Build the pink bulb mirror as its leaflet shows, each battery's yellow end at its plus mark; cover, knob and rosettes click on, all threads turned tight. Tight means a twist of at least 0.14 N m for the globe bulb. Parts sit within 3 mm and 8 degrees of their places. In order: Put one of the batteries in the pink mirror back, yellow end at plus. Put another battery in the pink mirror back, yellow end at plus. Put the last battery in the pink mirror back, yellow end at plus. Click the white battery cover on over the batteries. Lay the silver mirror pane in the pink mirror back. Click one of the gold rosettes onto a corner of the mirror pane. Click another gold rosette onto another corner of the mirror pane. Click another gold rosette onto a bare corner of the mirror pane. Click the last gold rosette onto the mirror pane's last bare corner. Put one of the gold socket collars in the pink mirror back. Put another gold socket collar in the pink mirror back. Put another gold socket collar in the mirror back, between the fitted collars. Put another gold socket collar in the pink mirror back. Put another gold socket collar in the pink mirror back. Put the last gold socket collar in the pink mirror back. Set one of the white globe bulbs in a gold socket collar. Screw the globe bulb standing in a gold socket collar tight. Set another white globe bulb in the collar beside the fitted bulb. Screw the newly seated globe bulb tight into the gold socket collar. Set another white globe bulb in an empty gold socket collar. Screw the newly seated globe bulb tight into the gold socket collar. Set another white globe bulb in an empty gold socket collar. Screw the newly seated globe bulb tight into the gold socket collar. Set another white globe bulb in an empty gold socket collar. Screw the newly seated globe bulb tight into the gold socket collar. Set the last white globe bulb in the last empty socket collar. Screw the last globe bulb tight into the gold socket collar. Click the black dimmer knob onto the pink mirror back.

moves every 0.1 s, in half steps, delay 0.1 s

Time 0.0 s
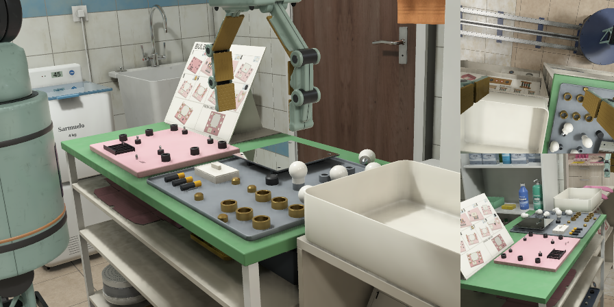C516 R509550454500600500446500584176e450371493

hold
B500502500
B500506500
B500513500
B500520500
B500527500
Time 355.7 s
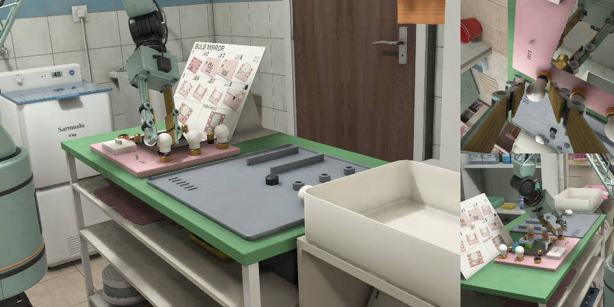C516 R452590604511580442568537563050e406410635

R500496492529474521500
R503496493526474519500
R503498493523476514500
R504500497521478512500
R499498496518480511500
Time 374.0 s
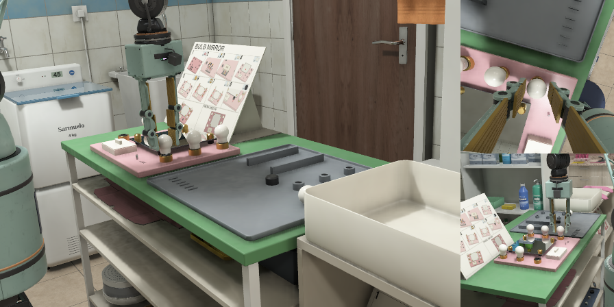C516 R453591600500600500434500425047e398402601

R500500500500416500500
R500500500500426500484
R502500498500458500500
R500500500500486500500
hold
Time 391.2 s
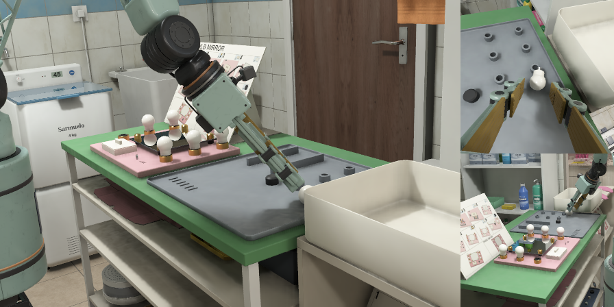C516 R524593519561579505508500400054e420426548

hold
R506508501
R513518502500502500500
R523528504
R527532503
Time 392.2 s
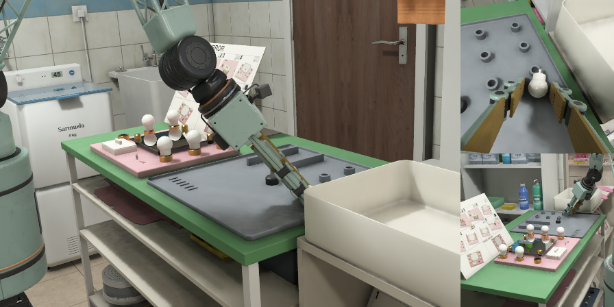C516 R531602520561579505507500400054e429433546

hold
hold
R500500500500500500476
hold
hold
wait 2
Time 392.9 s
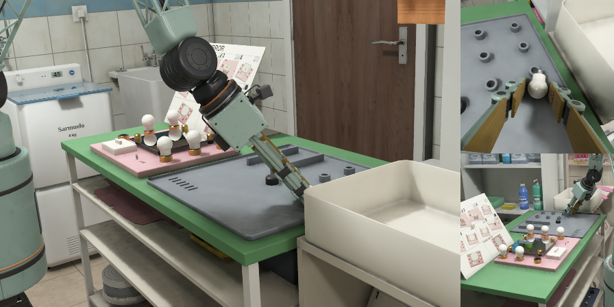C516 R531603519561579505507500400044e430433546

hold
hold
hold
R500486500500500500490
R500470500
R498452500
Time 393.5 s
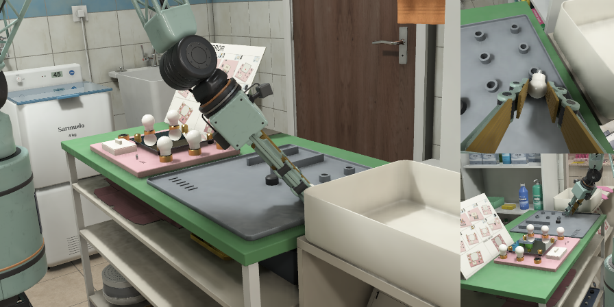C516 R532601519562579504507500400037e429433546

R500442500
R500428500
R500424500
R500432500
R500446500500500500500
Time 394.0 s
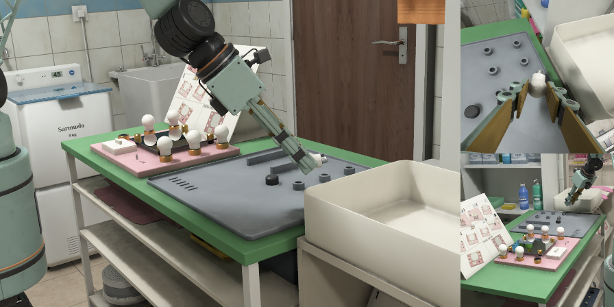C516 R531584519561579504507500400037e420423552

R500462500
R502474500
R502488500
hold
hold
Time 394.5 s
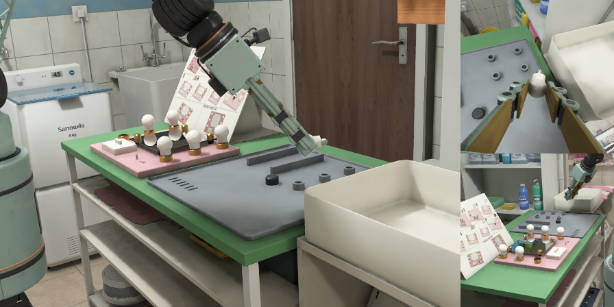C516 R531576519561579504507500400037e414419555

B500502500
B500509500
B500519500
B500530500
B500540500
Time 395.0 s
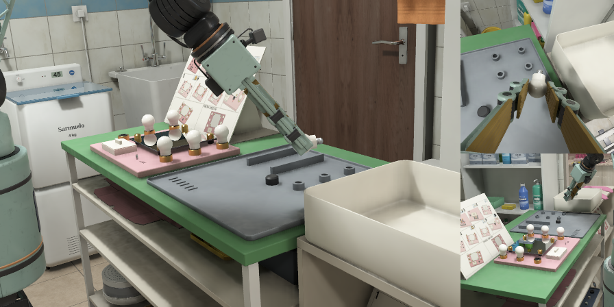C516 R528576525561579505507500400037e411419560

B500548499
B500555499
B500560499
B500563500
B500565500
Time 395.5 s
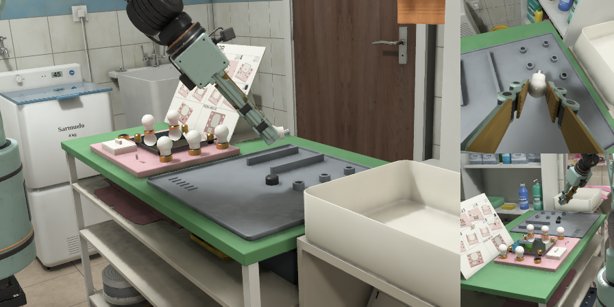C516 R512576549561579504507500400037e395419585

B500566500
B500565499
B500562499
B500557500
B499551500
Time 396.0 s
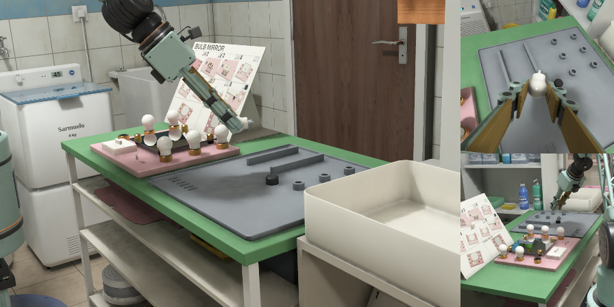C516 R495576575561579504506500400037e380419608

B499543500
B500535499
B501526500
B500515500
hold
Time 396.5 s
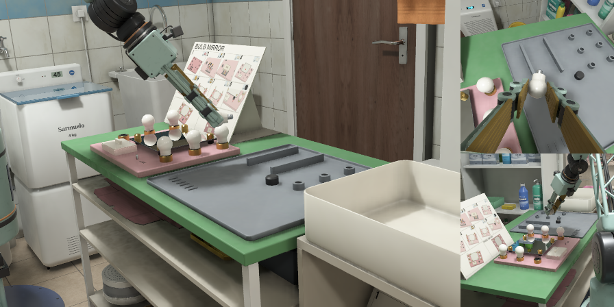C516 R485576591562579503506499400037e368419627

hold
hold
hold
hold
hold
R493500505496490499500
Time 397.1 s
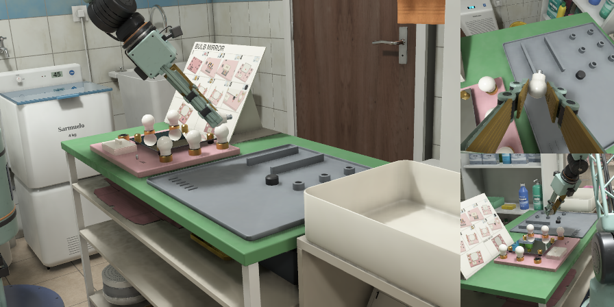C516 R485576591561579504507500400037e368419627

R486500513489476498500
R478498521483462497500
R473498528479452496500
R468498533475444495500
R464500535473438495500
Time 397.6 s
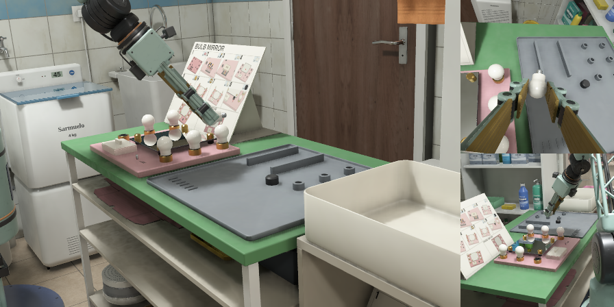C516 R481576595561578510531487406037e366418626

R462500536472436493500
R461500538474434491500
R461500538474434491500
R463500538473434489500
R462500536475434487500
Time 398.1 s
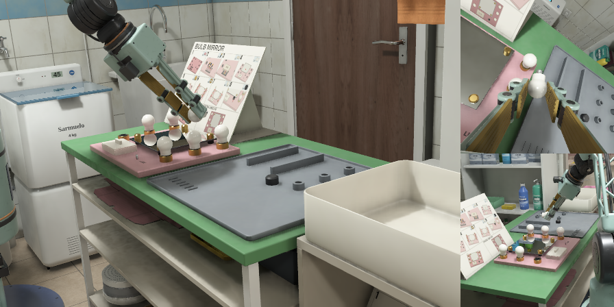C516 R471575605559578522573461444037e362416626

R460498536477432486500
R461498538479434484500
R463500538479434484500
R462500536478434482500
R462498536480434479500
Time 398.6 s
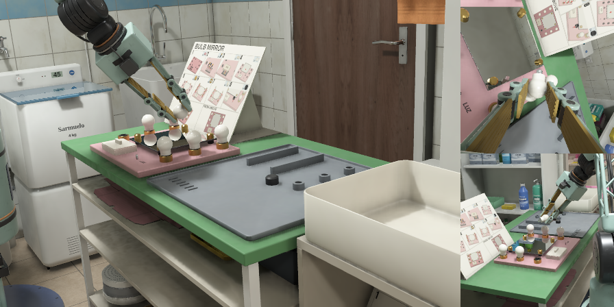C516 R461575615552577537582443503037e360415624

R463498538481434477500
R463498538483434477500
R463498538485434476500
R460498536487434474500
R462500536486434472500
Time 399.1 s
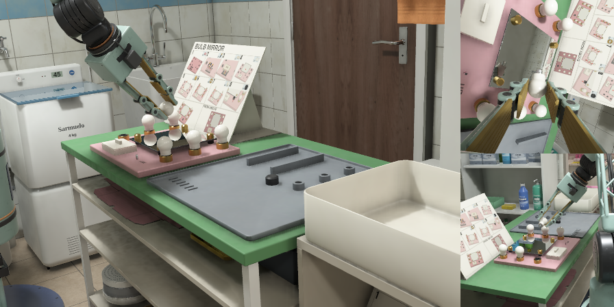C516 R451574624543575550550434556037e359415623

R462500536488434472500
R463500538490434471500
R462500536492434471500
R462500536494434469500
R462498536498436468500
